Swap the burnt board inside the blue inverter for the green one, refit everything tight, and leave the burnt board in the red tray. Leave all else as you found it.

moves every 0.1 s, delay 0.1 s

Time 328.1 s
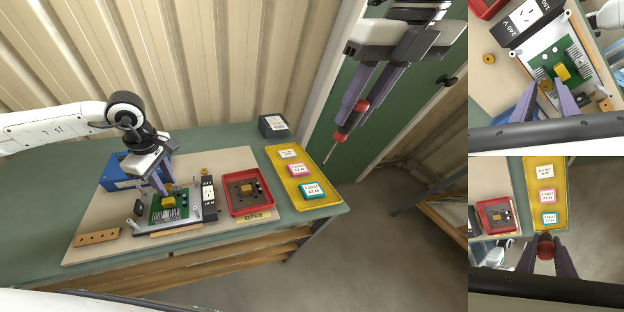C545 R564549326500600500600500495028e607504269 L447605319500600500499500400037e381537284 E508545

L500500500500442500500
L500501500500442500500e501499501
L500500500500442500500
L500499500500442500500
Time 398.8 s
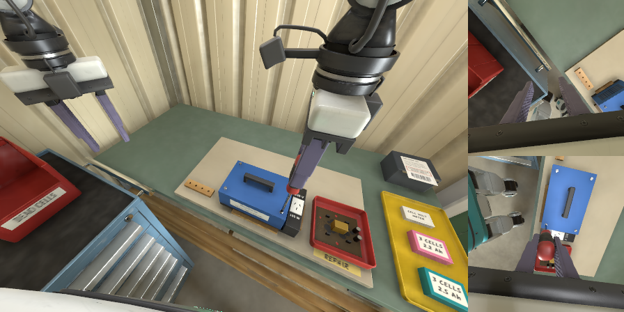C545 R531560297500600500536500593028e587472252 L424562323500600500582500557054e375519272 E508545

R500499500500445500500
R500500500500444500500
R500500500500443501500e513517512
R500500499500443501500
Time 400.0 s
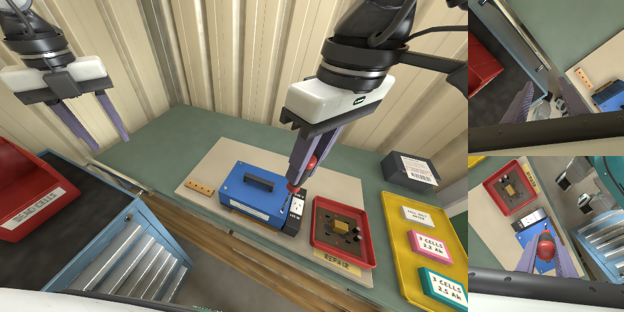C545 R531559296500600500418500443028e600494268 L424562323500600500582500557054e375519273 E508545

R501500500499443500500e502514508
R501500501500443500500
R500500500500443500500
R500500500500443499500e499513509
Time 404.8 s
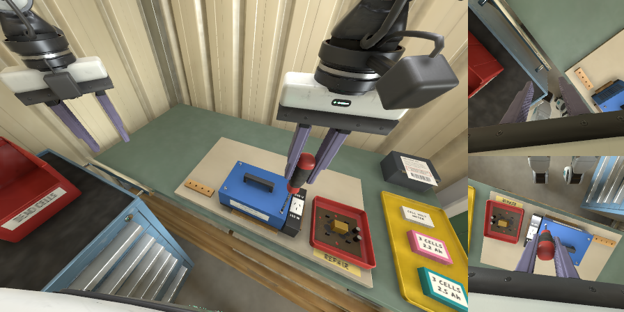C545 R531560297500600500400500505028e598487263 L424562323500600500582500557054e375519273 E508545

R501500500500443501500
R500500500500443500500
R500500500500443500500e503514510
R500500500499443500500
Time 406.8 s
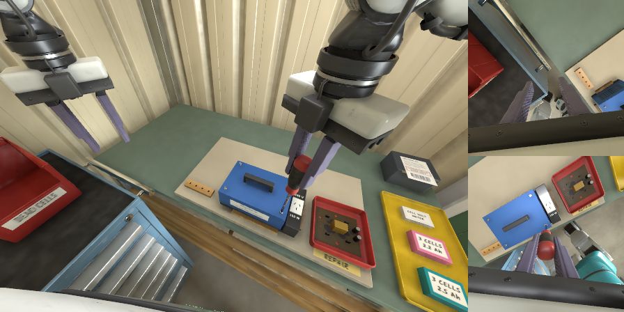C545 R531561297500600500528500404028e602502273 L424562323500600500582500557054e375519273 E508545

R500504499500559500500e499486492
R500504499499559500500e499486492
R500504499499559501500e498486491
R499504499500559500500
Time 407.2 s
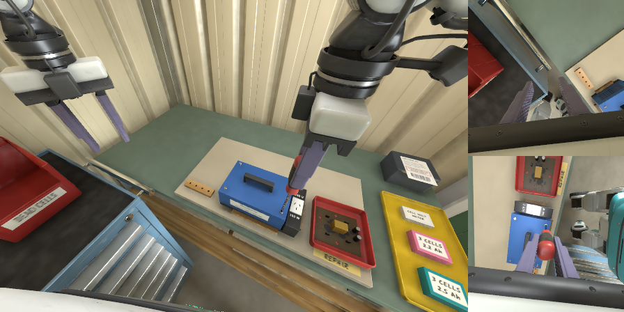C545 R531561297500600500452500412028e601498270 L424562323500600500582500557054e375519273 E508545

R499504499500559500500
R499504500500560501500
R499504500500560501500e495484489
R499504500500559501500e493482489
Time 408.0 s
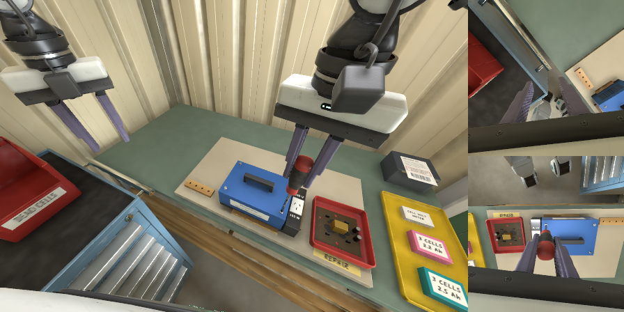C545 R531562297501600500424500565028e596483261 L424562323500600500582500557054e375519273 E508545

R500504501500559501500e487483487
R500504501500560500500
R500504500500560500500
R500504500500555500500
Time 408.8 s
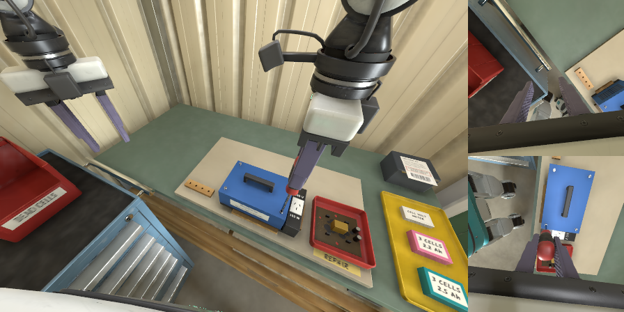C545 R531562297501600501543499590028e585471251 L424562323500600500582500557054e375519273 E508545

R501499500499497500500
R500494500499489500500
R500494500499471500500
R500497500500453501500
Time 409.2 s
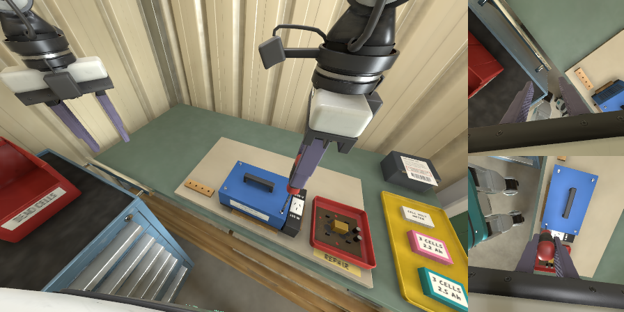C545 R530560297501600500530500595028e586471251 L424562323500600500582500557054e375519272 E508545

R500499500500445501500
R500500500500443500500e514516512
R500500499500443500500
R500500499500443500500
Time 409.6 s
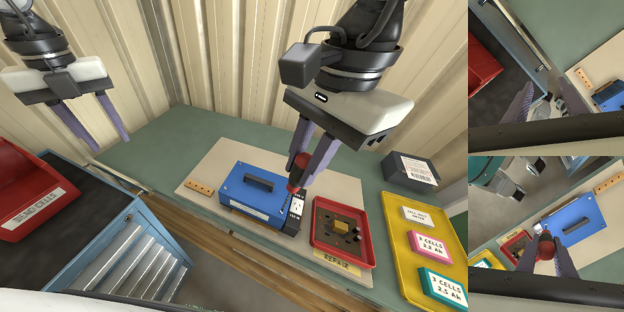C545 R531560297500600500440500580028e594480258 L424562323500600500582500557054e375519273 E508545

R501500500500443500500
R500500500500443500500e509516511
R500500500500443500500
R500500500500443500500
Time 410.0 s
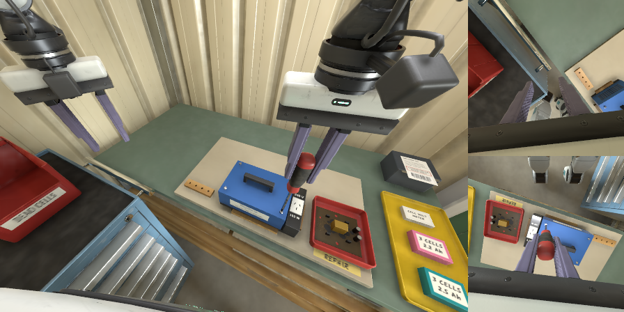C545 R531560297500600500401500516028e597486263 L424562323500600500582500557054e375519273 E508545

R501500500500443500500e506516510
R501500500500443500500
R500500500499443500500e504515509
R500500500499443500500
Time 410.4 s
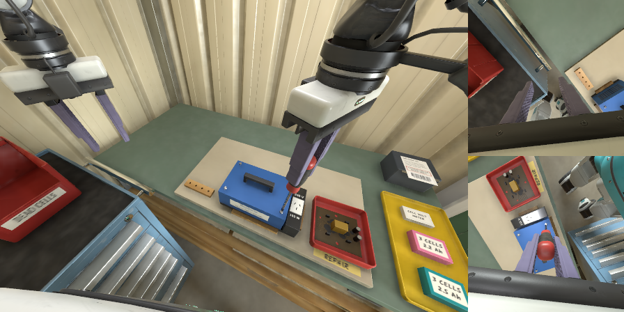C545 R531560297500600500425500434028e600493267 L424562323500600500582500557054e375519273 E508545

R500500501500443500500
R501500500500443500500e502514508
R501501500500443500500
R500500500500443500500
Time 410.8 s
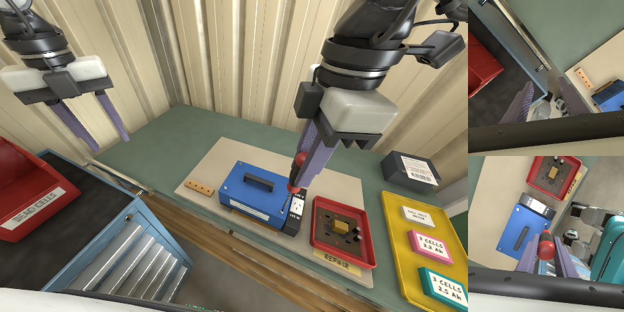C545 R531559297500600500502500400028e601500271 L424562323500600500582500557054e375519273 E508545

R500500500499443500500e499512508
R499500501499443499500
R499500501500442500500
R500501500500446500500e500512506
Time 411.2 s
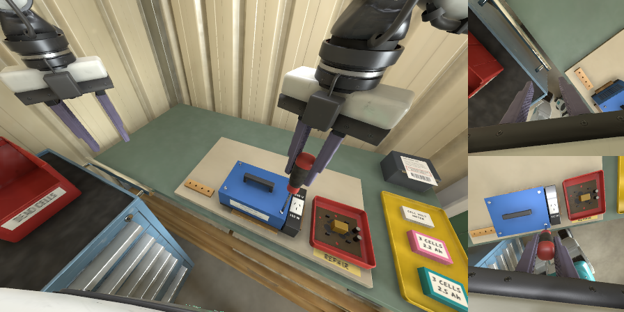C545 R531560297500600499585500447028e601508276 L424562323500600500582500557054e375519273 E508545

R500505500500467500500
R499509500500493500500
R500507500500523500500
R501505499500547500500
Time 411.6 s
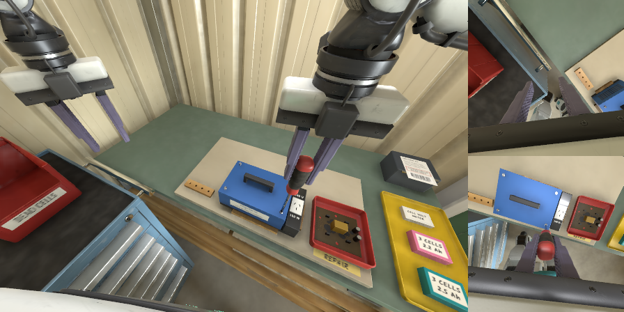C545 R531561297500600500595500467028e601510277 L424562323500600500582500557054e375519273 E508545

R501504499500557500500e502488493
R501504499499559500500e501486492
R500504499499559500500e500487493
R500504499499559500500e500487493
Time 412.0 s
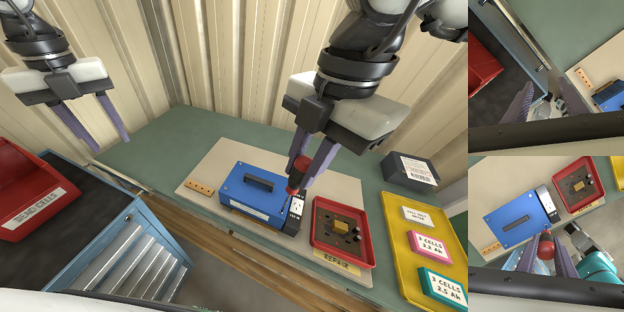C545 R531562297500600500538500408028e602505274 L424562323500600500582500557054e375519273 E508545

R500504499500559500500e499486492
R500504499500559500500e499487492
R499504499500559500500e498486492
R499504499500559500500e498486492
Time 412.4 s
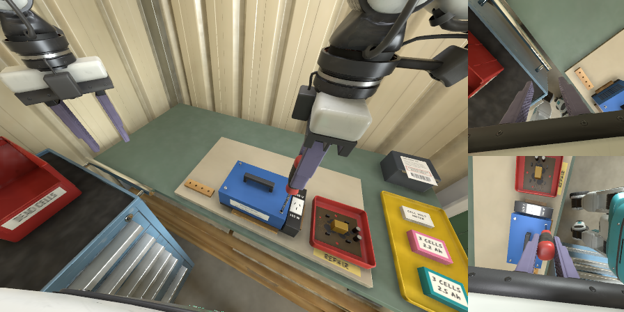C545 R531561297500600500452500412028e601499271 L424562323500600500582500557054e375519273 E508545

R499504500500559501500e497486491
R500504500500560501500e497485490
R499504500500560501500e496485491
R499504500500559500500e494485491
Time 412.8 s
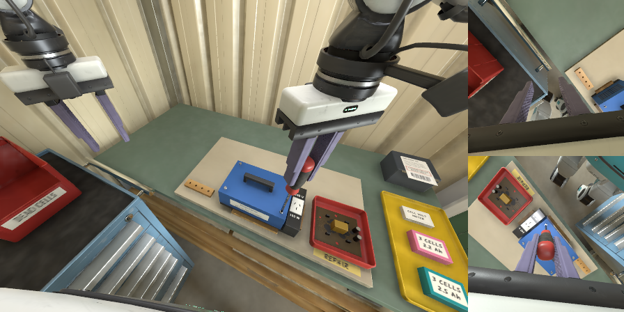C545 R531562297500600500402500482028e600492267 L424562323500600500582500557054e375519273 E508545

R499504500500559500500e493484490
R499504500500559501500e493483488
R500504500500559501500e491483488
R499504501500559500500e489483488
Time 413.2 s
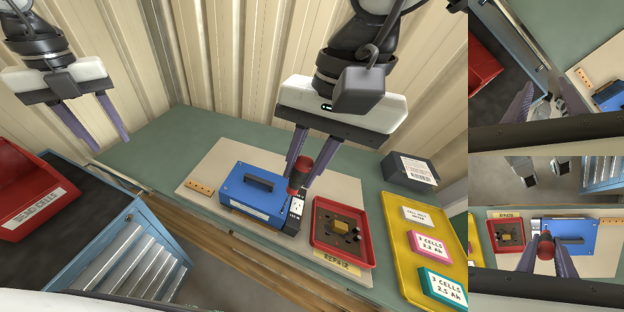C545 R531562297500600500432500573028e596483261 L424562323500600500582500557054e375519273 E508545

R499504501500559500500e488483488
R500504501500559500500e487483487
R500504500500560501500e485482486
R500503500500555500500
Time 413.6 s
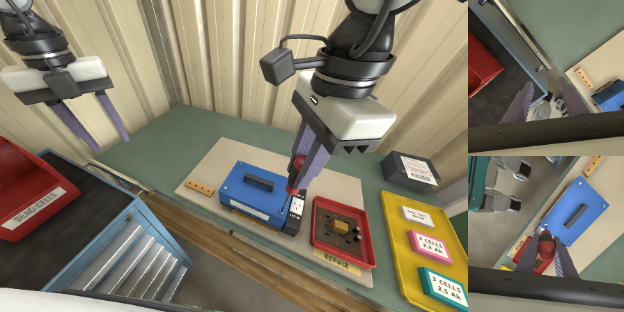C545 R531561297500600500503500600028e591477257 L424562323500600500582500557054e375519273 E508545

R500499500500531500500
R500494500500502500500
R500493500499473500500
R500497500500453500500
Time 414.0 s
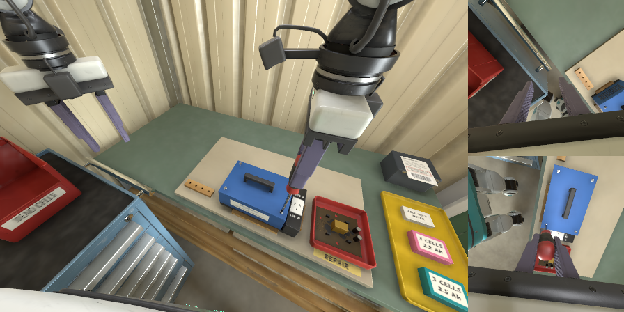C545 R530560297501600500530500595028e588473252 L424562323500600500582500557054e375519273 E508545

R500500500500445500500
R500500500500443500500
R500500500500443500500
R500500499500443500500e511517511
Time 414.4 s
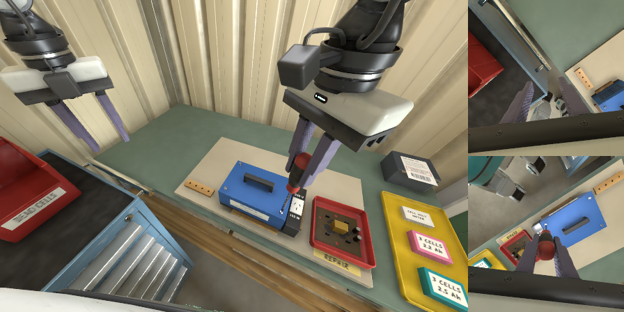C545 R530560297500600500449500586028e594480259 L424562323500600500582500557054e375519273 E508545

R500500500500443500500
R501500500499443500500
R501500500499443500500e507515510
R500500500500443500500
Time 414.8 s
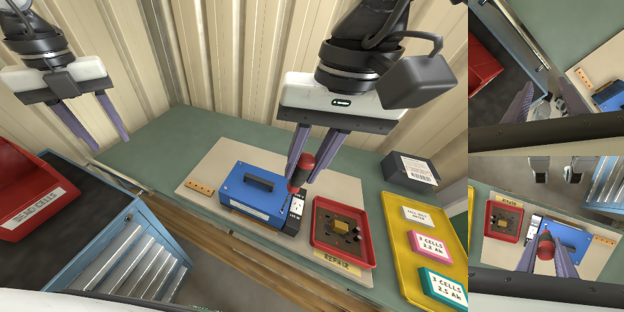C545 R531560297500600500401500516028e598488264 L424562323500600500582500557054e375519273 E508545

R500500499500443500500
R500500500500443500500
R501500500500443500500e504515508
R501500500499443500500
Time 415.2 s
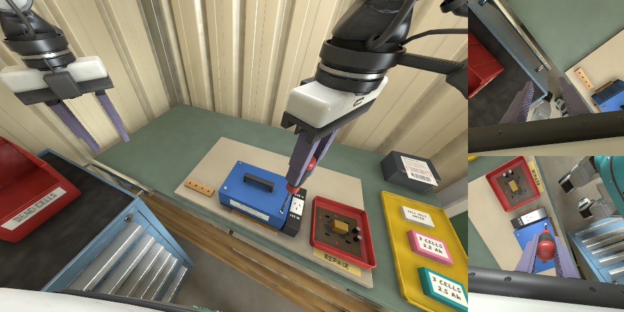C545 R531560297500600500425500434028e600495268 L424562323500600500582500557054e375519273 E508545

R500500500499443500500e502513508
R500500501500443500500
R500500500500443500500
R500500500500443500500
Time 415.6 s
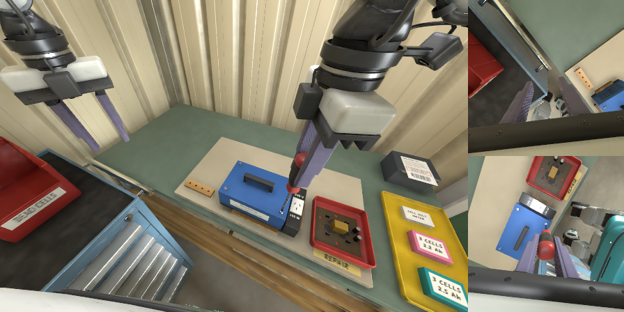C545 R531560297500600500502500400028e601501272 L424562323500600500582500557054e375519273 E508545

R500500501500443500500e499512507
R500500501500442500500
R500500500500442499500
R500501500500447499500e498502502
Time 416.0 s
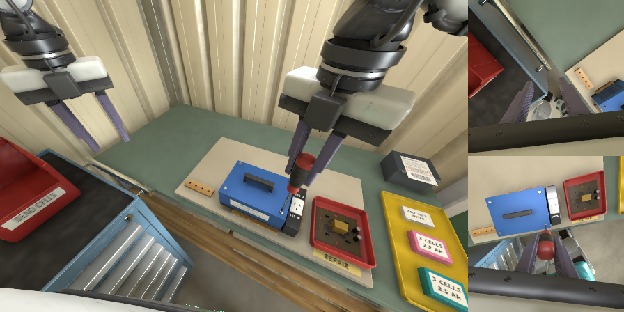C545 R531560297500600500585500448028e601509276 L424562323500600500582500557054e375519273 E508545

R499505500500467500500e501496498
R499508500e501499499
R500507500
R501505500499500500500
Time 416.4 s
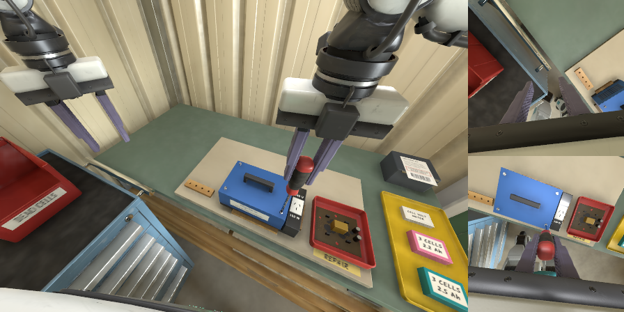C545 R531562297500600500597500474028e601509276 L424562323500600500582500557054e375519273 E508545

hold
hold
R500504500500523500500
R500504500500546500500
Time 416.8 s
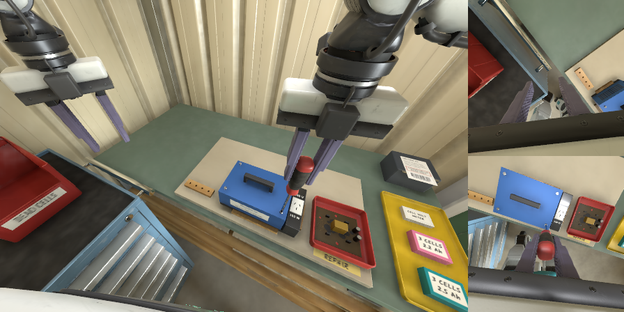C545 R531562297500600500595500470028e602509276 L424562323500600500582500557054e375519273 E508545

R501504499500554500500e501488493
R501504499500555500500e501487492
R500504499499555500500e500488493
R500504499499554500500e499487493
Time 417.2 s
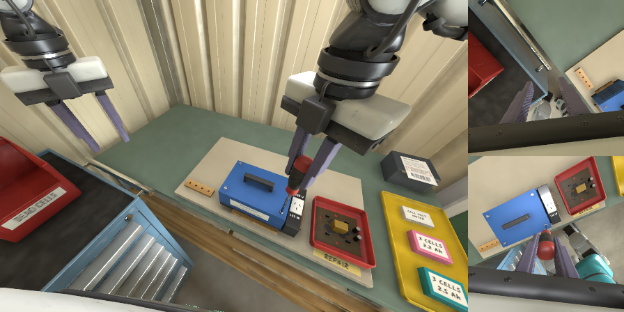C545 R531562297500600500544500410028e602504273 L424562323500600500582500557054e375519273 E508545

R500504499500554500500
R500504499500555500500
R500504499499555501500
R500504500499555501500e498487492
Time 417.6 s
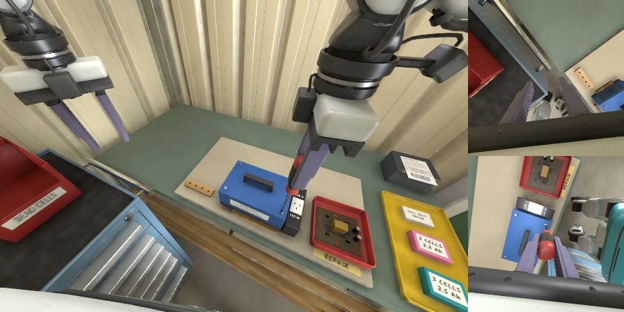C545 R531562297500600500455500411028e601497269 L424562323500600500582500557054e375519273 E508545

R499504499500555500500e496484491
R499504499500555500500e495485491
R499504500500554500500e495486491
R499504500500554501500e494486491
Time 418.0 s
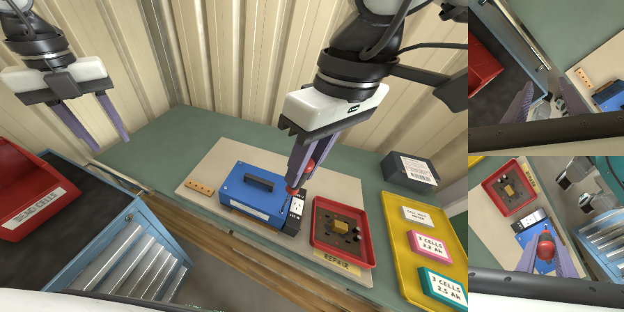C545 R531562297500600500404500472028e599490265 L424562323500600500582500557054e375519273 E508545

R499504500500555501500e494485491
R499504500500555501500e493485490
R499504500500556500500e491485490
R499504500500556500500e490485489
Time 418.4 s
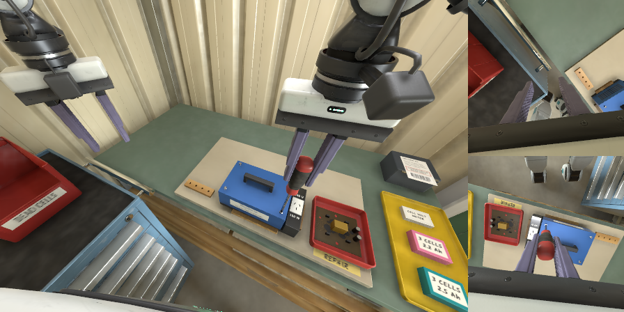C545 R531562297500600500409500541028e597485262 L424562323500600500582500557054e375519273 E508545

R499504501500556501500e489484489
R500504501500553501500e489485489
R500504501500534501500
R500504500500514500500
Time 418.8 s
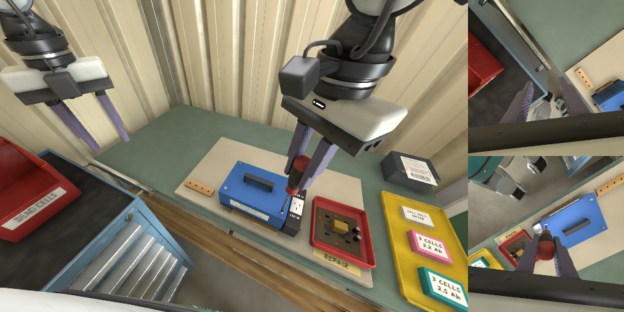C545 R531562297500600500463500593028e592477257 L424562323500600500582500557054e375519273 E508545

hold
hold
R500503500500496500500
R500502500500490500500
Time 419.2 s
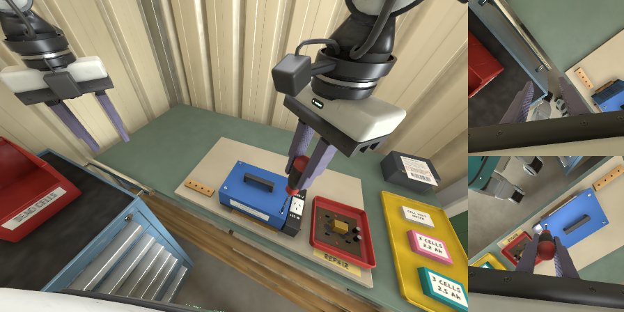C545 R531562297501600500464500593028e591477256 L424562323500600500582500557054e375519273 E508545

R500498500500492501500
R500495501500496501500
R501490501500492500500
R501487502500486500500
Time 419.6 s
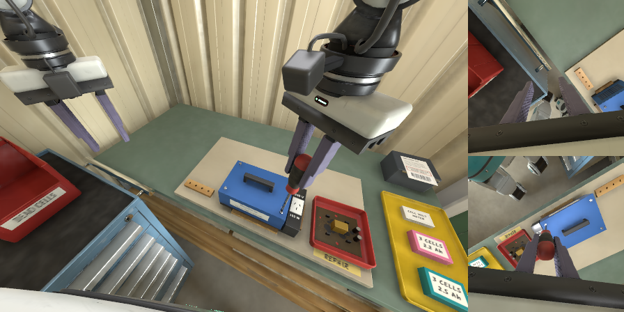C545 R531559297500600500451500587028e593478257 L424562323500600500582500557054e375519273 E508545

R501491504500481500500
R502496505500476500500
R503498506500470500500
R504499506500466500500
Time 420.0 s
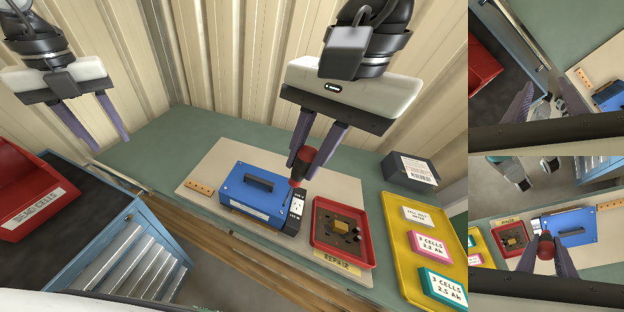C545 R531557299500600500427499568028e594480258 L424562323500600500582500557054e375519273 E508545

R504500506500464500500e505511508
R503500507500463500500e504510508
R503499507500463500500
R504499507500464500500
